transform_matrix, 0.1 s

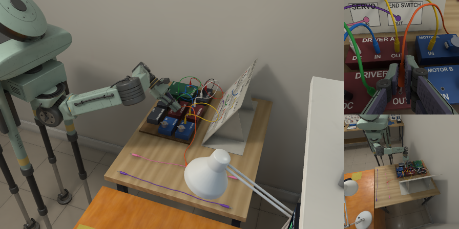R 546 456 81, 78 8 -62, 12 -99 2, 9. Base. Camera 1243 -664 1059, -43 66 -61, 84 54 0
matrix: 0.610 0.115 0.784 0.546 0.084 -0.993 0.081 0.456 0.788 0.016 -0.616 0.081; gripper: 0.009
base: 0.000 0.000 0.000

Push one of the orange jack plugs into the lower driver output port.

matrix: 0.613 0.116 0.782 0.541 0.086 -0.993 0.079 0.455 0.786 0.019 -0.618 0.080; gripper: 0.000
